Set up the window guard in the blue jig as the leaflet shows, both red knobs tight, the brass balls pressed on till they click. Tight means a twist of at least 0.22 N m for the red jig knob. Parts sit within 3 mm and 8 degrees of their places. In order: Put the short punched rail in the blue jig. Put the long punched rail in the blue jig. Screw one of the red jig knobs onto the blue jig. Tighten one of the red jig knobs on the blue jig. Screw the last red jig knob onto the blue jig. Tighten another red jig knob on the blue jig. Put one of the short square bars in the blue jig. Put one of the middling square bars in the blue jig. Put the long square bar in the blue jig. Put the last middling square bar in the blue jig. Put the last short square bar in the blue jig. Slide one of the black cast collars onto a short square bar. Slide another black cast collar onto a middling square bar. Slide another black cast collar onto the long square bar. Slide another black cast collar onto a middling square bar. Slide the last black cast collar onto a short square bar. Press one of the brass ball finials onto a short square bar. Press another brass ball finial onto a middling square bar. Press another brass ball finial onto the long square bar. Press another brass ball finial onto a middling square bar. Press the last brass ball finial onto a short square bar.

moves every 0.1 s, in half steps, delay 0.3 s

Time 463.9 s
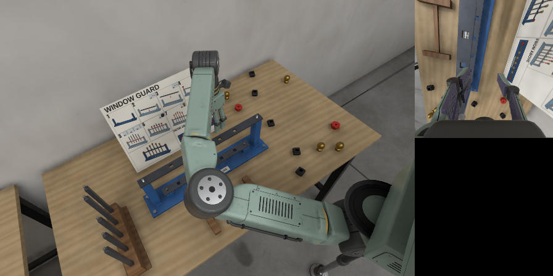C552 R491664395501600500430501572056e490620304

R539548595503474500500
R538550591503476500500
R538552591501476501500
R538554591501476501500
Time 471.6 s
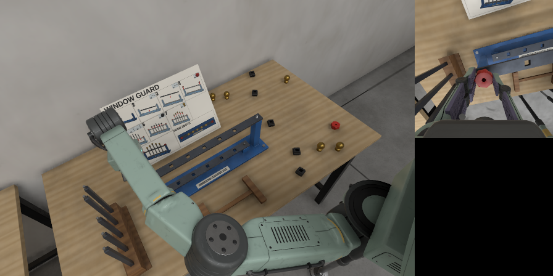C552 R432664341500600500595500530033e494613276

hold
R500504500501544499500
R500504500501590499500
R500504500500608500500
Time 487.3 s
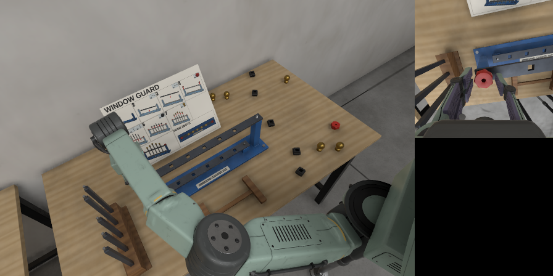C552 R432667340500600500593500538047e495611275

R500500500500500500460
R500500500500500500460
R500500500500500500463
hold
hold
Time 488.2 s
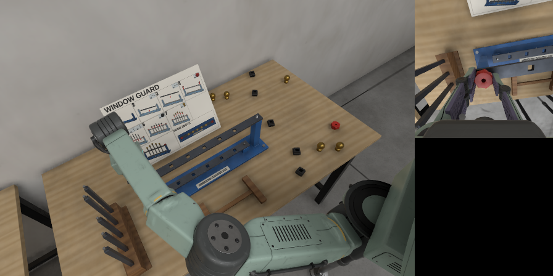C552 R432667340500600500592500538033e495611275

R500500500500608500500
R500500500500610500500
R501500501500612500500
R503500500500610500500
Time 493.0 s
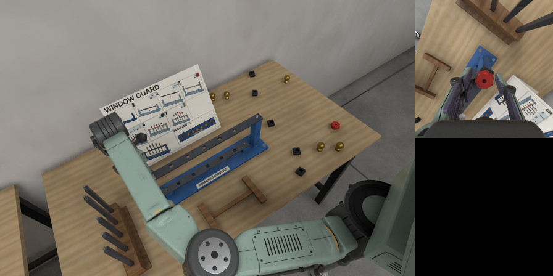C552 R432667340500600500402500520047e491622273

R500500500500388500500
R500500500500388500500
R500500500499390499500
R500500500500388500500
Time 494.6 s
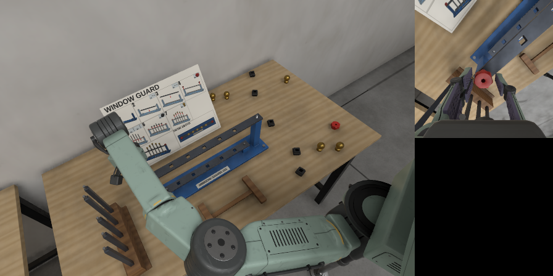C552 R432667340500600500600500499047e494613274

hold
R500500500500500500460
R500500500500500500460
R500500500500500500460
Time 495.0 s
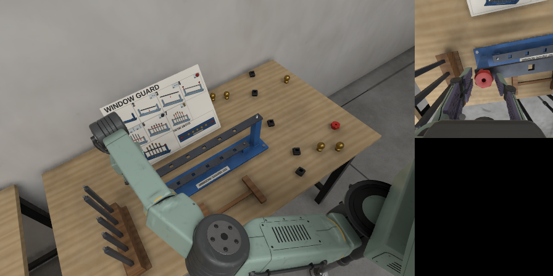C552 R432667340500600500593500538047e495612275

R500500500500500500460
R500500500500500500463
hold
hold
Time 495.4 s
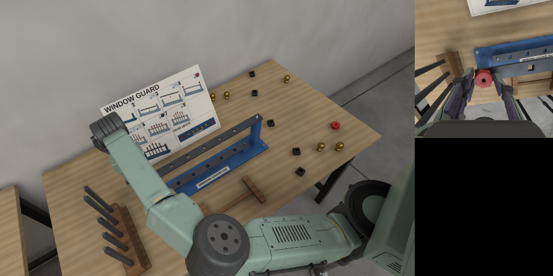C552 R432667340500600500593500538037e495612275

hold
R500500500500508500500
R500500500500548500500
R500500500500588500500
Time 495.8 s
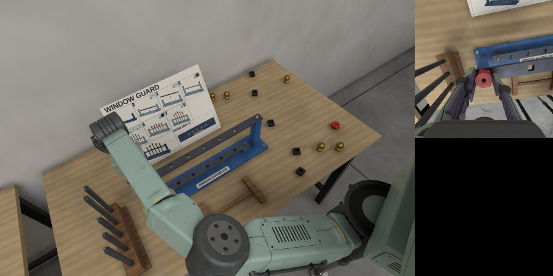C552 R432667340500600500593500538034e495612275

R500500500500608500500
R501500501500610500500
R503500500500612500500
R503500500500612500500
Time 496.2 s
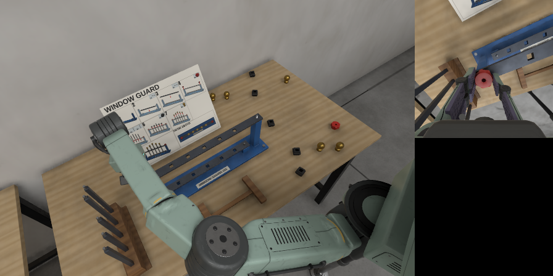C552 R432667340500600500600500494033e494614274

R503500500500612500500
R503500500500614500500
R503500500500614500500
R503500500500610500500
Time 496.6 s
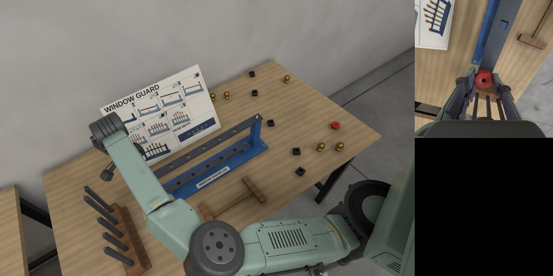C552 R432667340500600500571500430033e493617274

R504500499500610500500
R504500499499612499500
R504500499499612499500
R504500499499612499500
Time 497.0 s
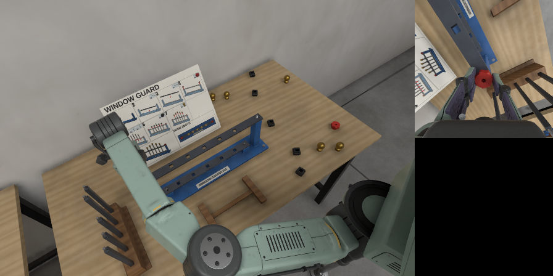C552 R432667341499600501485500401033e491621273

R503500497499612499500
R503500497500614500500
R503500497500610500500
R503498497499612501500
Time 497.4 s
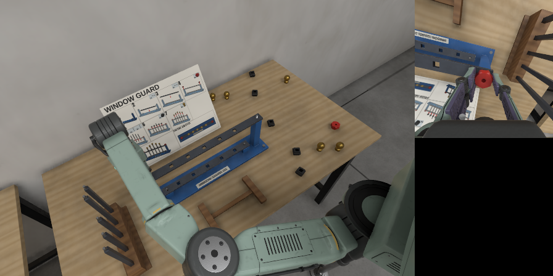C552 R432667341500600501417500445033e491624274

R503498497499612501500
R503498497499610501500
R503498497499610501500
R503498497499610501500e503492497
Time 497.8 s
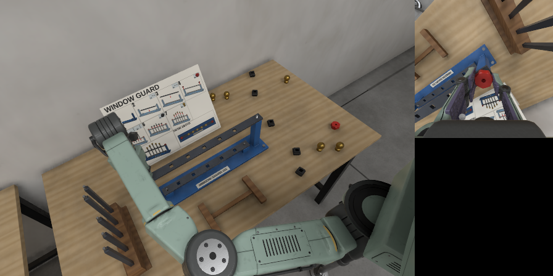C552 R432667341500600501403500525033e490626274

R502498496500610500500
R502498496500612500500
R502498496500610500500
R500498497500610500500
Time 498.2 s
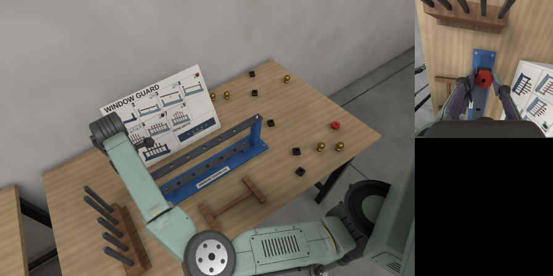C552 R432667341500600500444500583033e490626274

R500498497500612500500
R500498497501602501500
R500498497501566501500
R500498497500526500500
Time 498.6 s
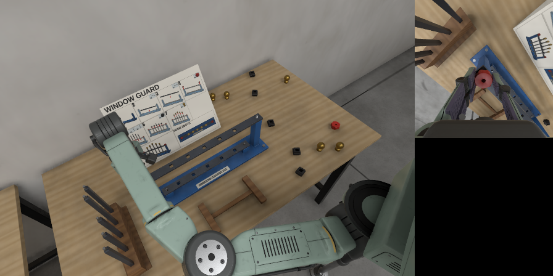C552 R432667341500600500524500597033e489628274

hold
hold
R500498497500498500515
R500498497500498500514
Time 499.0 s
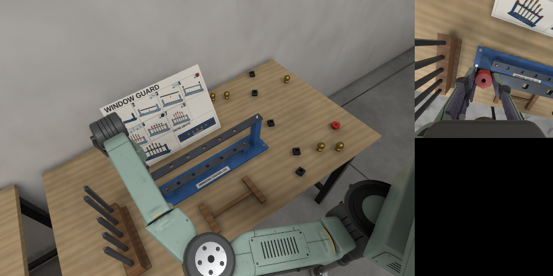C552 R432667341500600500568500574033e489629274

hold
hold
hold
hold
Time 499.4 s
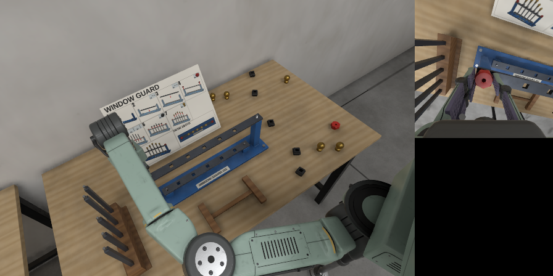C552 R432667340500600500567500574037e489629273

R501500501500492500500
R501500501500456500500
R500500500500414500500
R499500499500396500500
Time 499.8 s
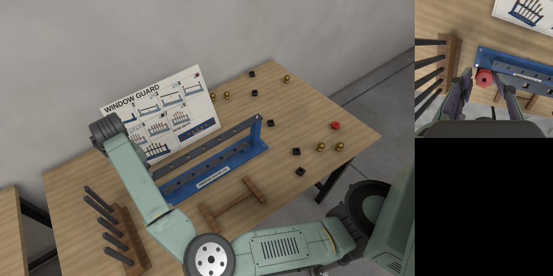C552 R432667340500600500567500574047e489629274

R500500500500392500500
R500500500500390500500
R500500500501392499500
R500500500501394499500
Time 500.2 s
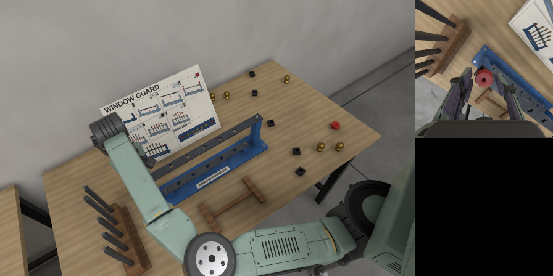C552 R432667340500600500521500598047e490627273

R499500499500392500500
R500500500500390500500
R500500500500392500500
R500500500500394500500
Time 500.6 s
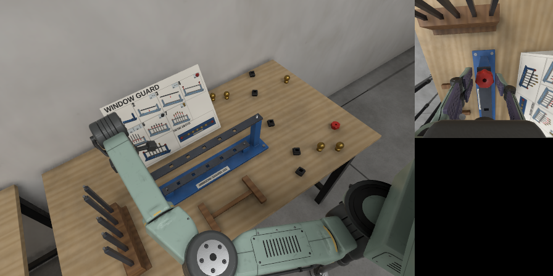C552 R432667340500600500435500576047e490625273

R500498500500392500500
R500500500501392499500
R500500500501392499500
R500500500500390500500
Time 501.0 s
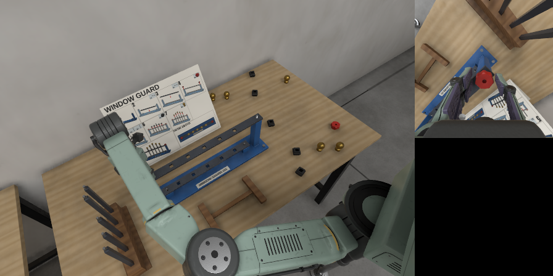C552 R432667340500600500401500515047e491623273

R500498500500400500500
R500500500500438500500
hold
hold
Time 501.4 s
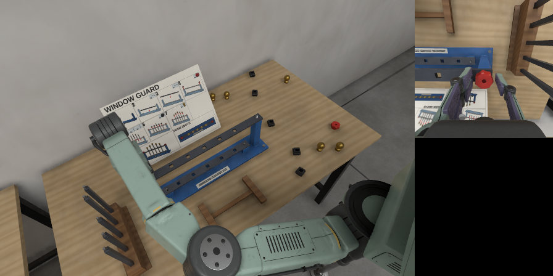C552 R432667340500600500422500438047e492620273

R500500500500500500460
R500500500500500500460
R500500500500500500460
R500500500500500500460
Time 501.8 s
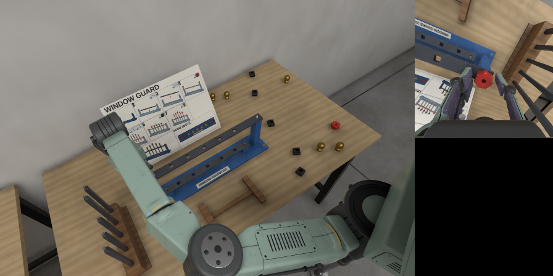C552 R432667340500600500442500419047e492619273

hold
hold
hold
hold
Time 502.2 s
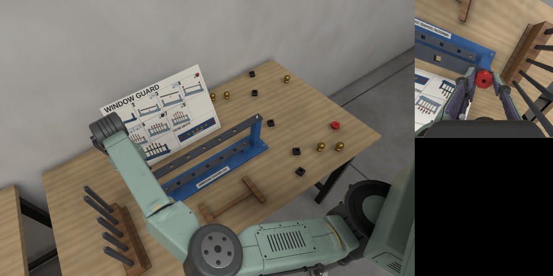C552 R432667340500600500442500419033e492619273

R500500500500508500500
R500500500500546500500
R500500500500586500500
R500500500500604500500
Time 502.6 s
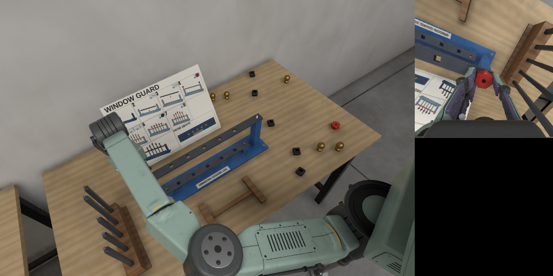C552 R432667340500600500441500419033e492619273

R500500500500606500500
R501500501500608500500
R503500500500608500500
R503500500500610500500
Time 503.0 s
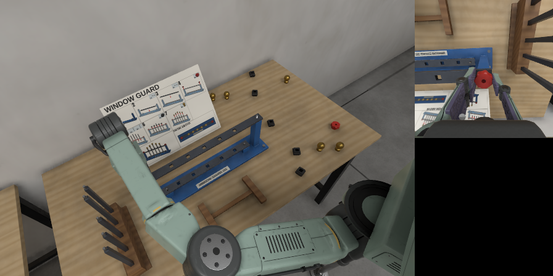C552 R432667340500600500409500459033e491621273

R503500500500608500500
R503500500500608500500
R504500499501608501500
R504500499501606501500
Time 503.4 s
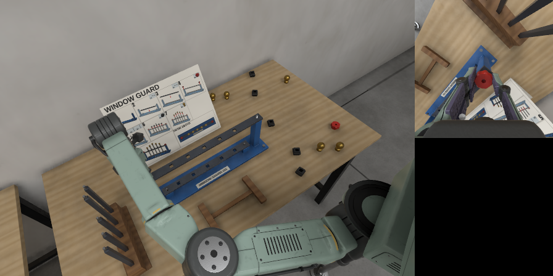C552 R432667340500600500412500547033e490624274

R504500499500602500500
R504500499500564500500
R504500499500526500500
hold
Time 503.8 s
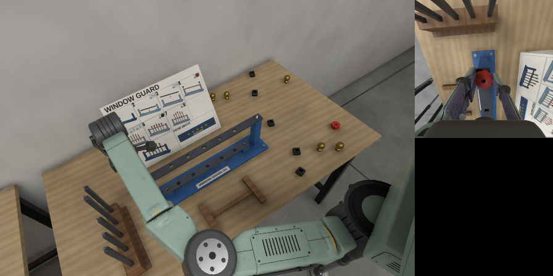C552 R432667341500600500463500593033e490626274

hold
R503500497499502499515
hold
hold
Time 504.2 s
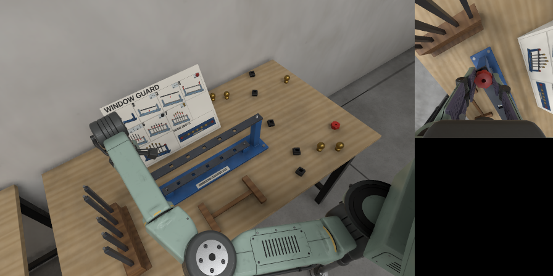C552 R432667341499600500490500599033e490627274

hold
hold
hold
R507472502500500500508
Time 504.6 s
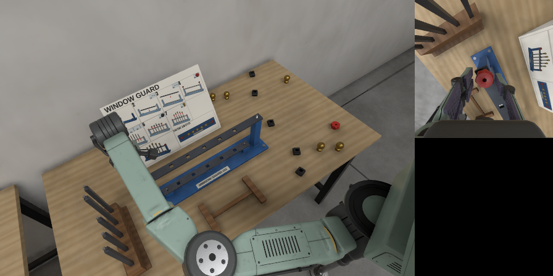C552 R432667340500600500491500600048e490627274

R521448502500498500500
R555462506501490501500
R589492510500482500500
R603510514501478499500
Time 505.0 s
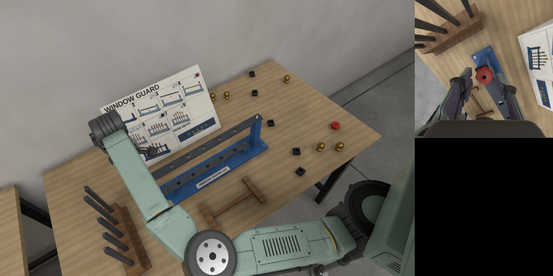C552 R433663341500600500491500600050e490626274

R608516517500476497500
R608520520500476497500
R607520521500476497500
R608520522500476497500
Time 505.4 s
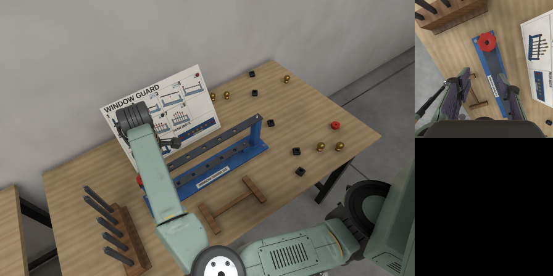C552 R452661343499600500478499597056e493623266

R605518525500478497500
R605520531501478499500
R605522537501476499500e502478517
R603520538500476497500
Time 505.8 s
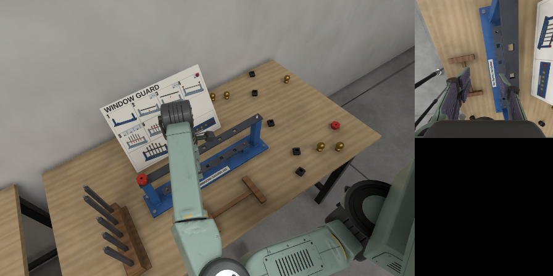C552 R475665348499600500461500592056e495622261

R603520541500476497500
R602522545500476497500e484498550
R600522549500476497500e475512564
R597520552501476499500e482500571
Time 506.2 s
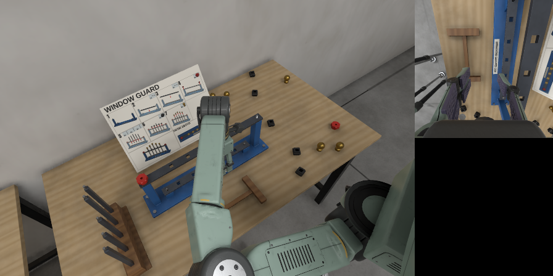C552 R500670356499600500444500583056e496616266

R598520553501476499500e483504584
R597520552501478499500e484512591
R594520552501478499500e491506596
R594520555501478499500e493516604
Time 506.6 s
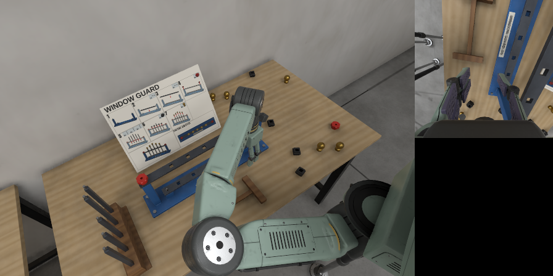C552 R519674366499600500431500573056e492616277

R597520555501476499500e503512609
R596522553500476497500e517498610
R593520553501478499500e521504608
R596520553501478499500e525518613
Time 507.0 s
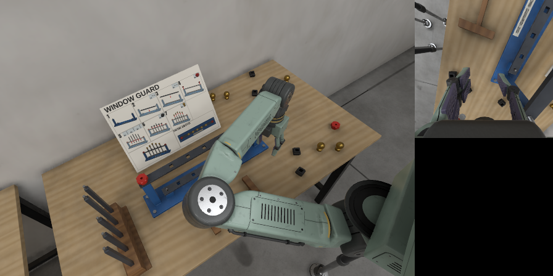C552 R543679378500600500419500558056e490619305

R596520553501476499500e535512609
R593520553500476500500e546500602
R596520553500476500500
R594520552501478499500
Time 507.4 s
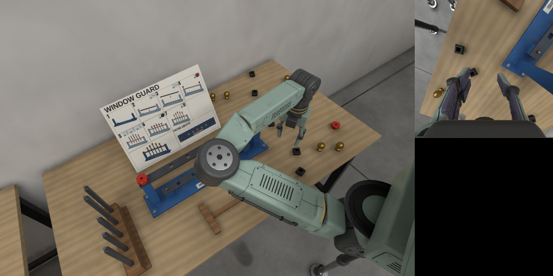C552 R563684390500600500410500543056e496620329

R596518553501478499500
R596518553503476500500
R596520553503476500500
R593520553501478499500
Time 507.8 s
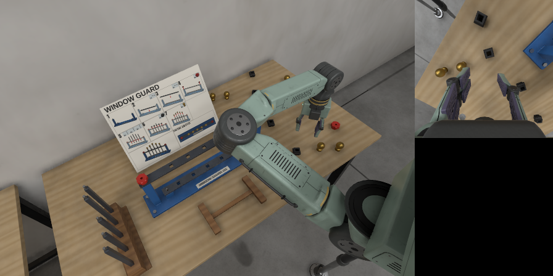C552 R581688400500600499404500529056e506619345

R594520555501478499500
R593522553501476499500
R589524551501478499500
R565528538501482499500
